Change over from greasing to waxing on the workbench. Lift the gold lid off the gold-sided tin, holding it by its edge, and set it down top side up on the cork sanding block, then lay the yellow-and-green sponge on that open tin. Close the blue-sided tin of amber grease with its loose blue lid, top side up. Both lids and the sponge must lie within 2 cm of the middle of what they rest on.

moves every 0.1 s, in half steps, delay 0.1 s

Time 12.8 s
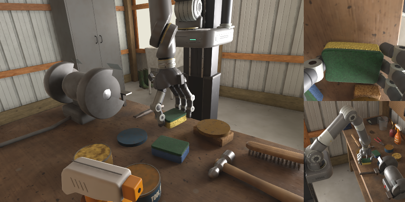C522 R514576408508599491578499563083t500444676i530549678m500550678r470548678e508422463

R443446448500518498500e493492513
R428470435500520498500t500502500
R419486428500522500500t500501500m500497500
R417492427500524500500
R419494430500522500500i500499500r500499500
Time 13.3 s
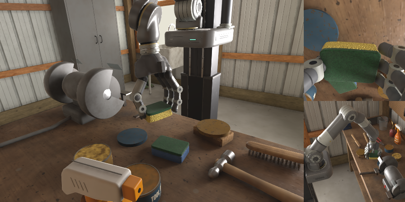C522 R498564393507599490587499549081t500444676i530548678m500548678r470547678e505422465

R419494430500522502500t500501500
R419494428498522502500m500498500
R419494428498522502500
R419494428498522502500
R421496428498522502500
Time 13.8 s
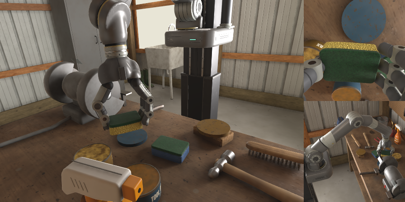C522 R475562373505599489596499529083t500442676i530548678m500549679r470547678e499437457

R428504435498520500500
R439512444498516500500
R458526462498510502500
R476538480
R491534491498502502500t500502500
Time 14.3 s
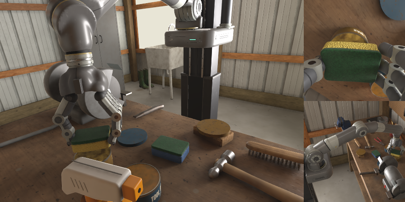C522 R457565357504599489599498513083t500442676i530548678m500549679r470547678e496461448

R496524496
hold
R500502500
hold
hold
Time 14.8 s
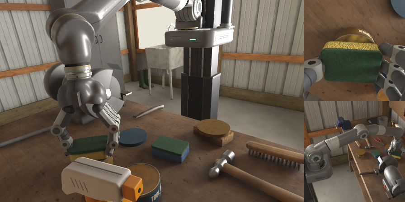C522 R456571356503599488599499512084t500442676i530548678m500549679r470547678e495466447

Rt500502500r500500499
R500500500502500502500t500499500i500503500m500502500r500504500
Rt500495500i500511500m500510500r500511500
R502498500t500493500i500515500m500514500r500515500
R500498500t500493500m500512500r500513500
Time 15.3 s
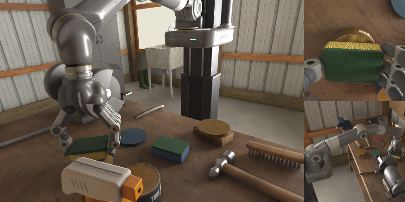C522 R456571356502599488599500512093t500439676i530555678m500555679r470554679e496467446

R500496500
R500482500t500498500
R500460502
R505440509
R512430517502500500500
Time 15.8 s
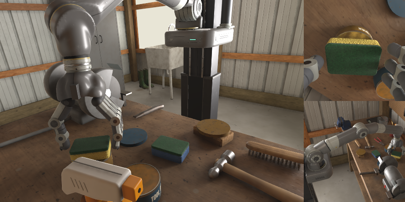C522 R456564356502599488599500512107t500434676i530563678m500564679r470564678e496463447

R528440539506500501500
R542460558508500501500
R549482571508500501500e525412529
R551498575508500499500e526426527
R553518576508500499500i500501500
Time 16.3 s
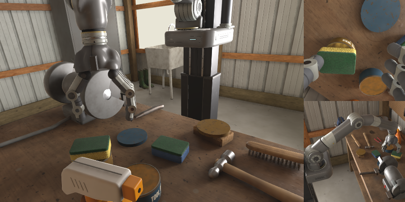C522 R466553370501600493599500512107t500434676i530563678m500564679r470564678e500440454

R551534571508500501500
R540548558508500501500
R532554545508500499500
R521550532
R514538521504500500500
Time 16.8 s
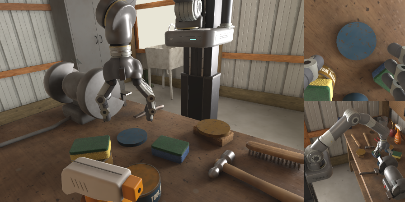C522 R477565387501600499599500512107t500434676i530564678m500564679r470564678e505431457

R507520511
R504506502
R500500500
hold
R500502500
R500518500
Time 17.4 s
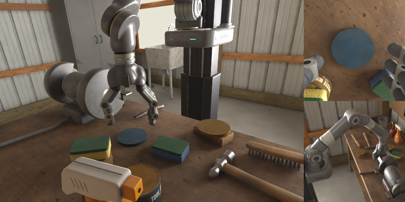C522 R479568389500600500599500512107t500434676i530564678m500564679r470564678e505432456

R500536500498500500500
R500546502
R500544502
R500534500
R500522500
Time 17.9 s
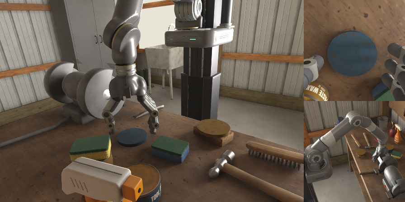C522 R479578389500600500599500512107t500434676i530564678m500564679r470564678e503438454

R500510500
R500502500
R500500500
hold
Rt500503500i500497500m500498500r500498500
Rt500511500i500489500m500490500r500489500
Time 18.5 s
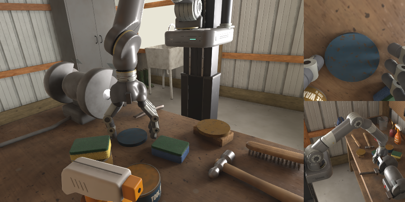C522 R479581389500600500599500512107t500434676i530564678m500564679r470564678e502440453

Rt500511500i500489500
Rt500509500i500489500m500490500r500489500
Ri500488500m500489500r500489500
Rt500504500i500488500m500489500r500488500
Rt500506500i500488500m500489500r500488500
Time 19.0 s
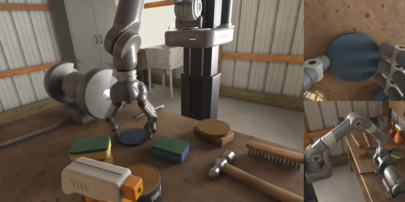C522 R479581389500600500599500512083t500445676i530547678m500551679r470548678e502440453

Rt500510500i500495500m500488500r500489500
Rt500511500i500495500m500500499r500494500
Rt500512500i500496500r500496500
Rt500506499i500496499m500495499r500496499
Rt500512498i500492498m500490499r500491498
Rt500519496i500488497m500487499r500487497
hold
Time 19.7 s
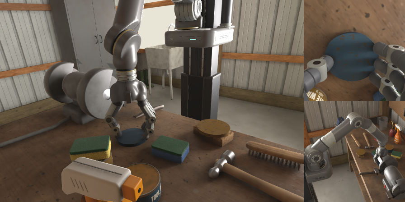C522 R479580389500600500599500512071t500451676i530539678m500544678r470539679e502440453

hold
R500480500
R500454500
R500426496498500500500
R503410490496500500500
R508414465496500502500
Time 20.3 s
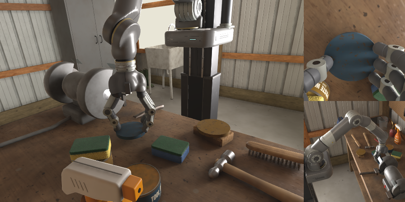C522 R479571389500600499599500512071t500451676i530539678m500544678r470539679e504433456

R512430435496498502500
R519458409494498501500e527518473
R520484397494500501500
R520496395494500503500
R518500395492500503500
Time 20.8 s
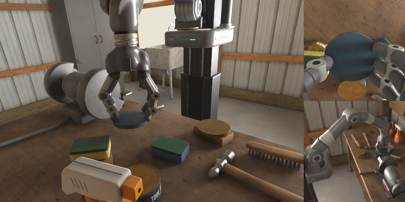C522 R483555369499600493599502513071t500451676i530539678m500544678r470539679e510433453

R520502395492500503500
R520504399492500503500
R517510409492500501500
R514516421494500501500
R510526443494500501500
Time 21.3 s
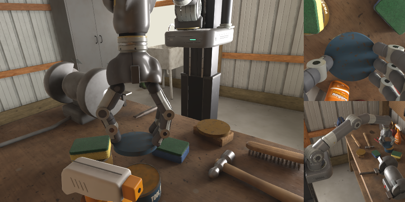C522 R488556342497599488599504513071t500451676i530539678m500544678r470539679e515455440

R505538470
R499532490
R498516498
hold
hold
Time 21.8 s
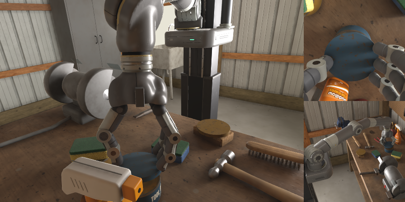C522 R490563333497599485599505513071t500451676i530539678m500544678r470539679e517470436

hold
R498510502498502502500
R498520504
R498522504
R498520502
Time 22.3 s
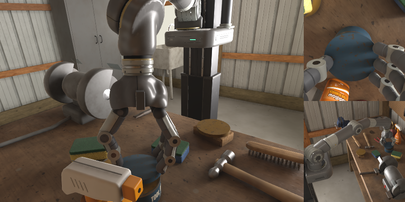C522 R489566334496599484599506512071t500451676i530539678m500544678r470539679e517469436

R500514500
R500508498
R499504494
R499502494
R499502494
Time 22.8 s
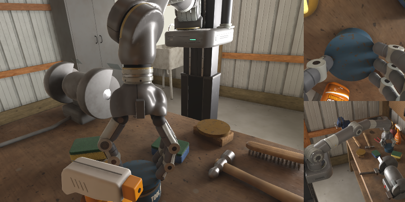C522 R489569333496599484599506512071t500451676i530539678m500544678r470539679e517473435

R498504496
R498504498
hold
hold
hold
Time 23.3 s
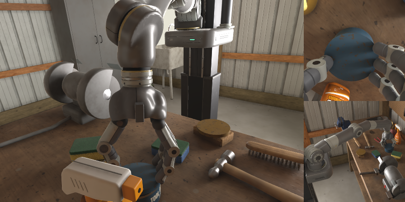C522 R489570332496599485599506512071t500451676i530539678m500544678r470539679e517476435

hold
R498500498502500502500t500517497i500492499m500491499r500491498
Rt500504499i500505500m500502500r500504500
Rt500490500i500519500m500514500r500519500
R500496500t500484500i500521500m500518500r500520500
R500478500t500483500i500518500r500519499
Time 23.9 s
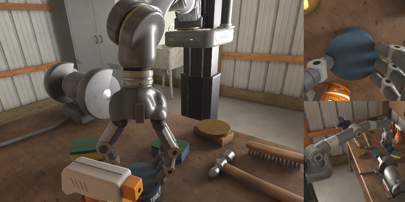C522 R489570332495599485599507512074t500451676i530545679m500548678r470544679e518478435

R502456504t500490499
R504438519
R509424533
R514420546
R517426552
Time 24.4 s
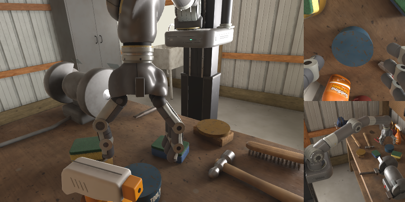C522 R489557335494599485599507512105t500435676i530562679m500563678r470563678e517460438

R517440548
R513456535
R506476519
R501494506
hold
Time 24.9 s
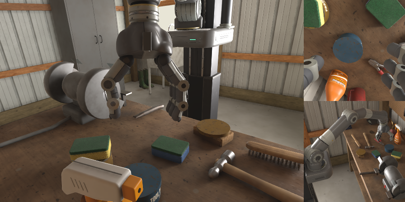C522 R493542346494599484599507512105t500435675i530563679m500563678r470563678e518438446

hold
hold
hold
hold
hold
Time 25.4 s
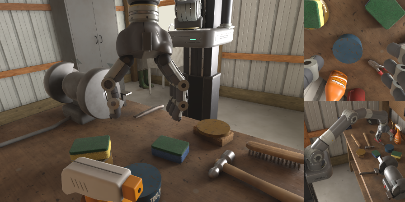C522 R493542346495599485599507512105t500435675i530563679m500563678r470563678e518439446

hold
hold
hold
hold
hold
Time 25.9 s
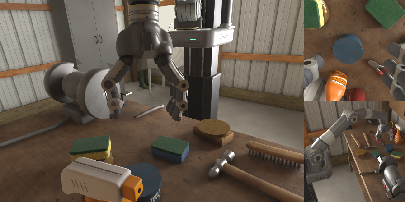C522 R493543346495599485599507512105t500435675i530563679m500563678r470563678e518439446

done
